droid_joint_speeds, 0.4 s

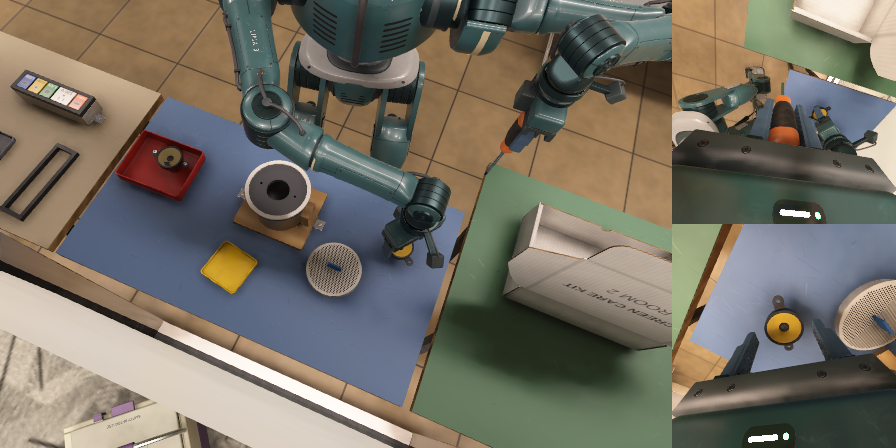R joints 80 -16 -95 60 -97 84 38, 422 162 67, 0 0 -100, 63 -77 0, 76. L joints 136 82 -106 135 -64 107 135, 273 310 286, -1 0 -100, 99 -17 -1, 29. Torso joints 387. Base. Camera 754 24 903, -39 -1 -92, -16 99 5

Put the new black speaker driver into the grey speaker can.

[-0.06, -0.01, -0.05, -0.05, -0.03, -0.06, 0.01, 0.31, 0.00, 0.00, 0.00, 0.00, 0.00, 0.00, 0.00, 1.00, 0.000, 0.000, 0.000, 0.000]
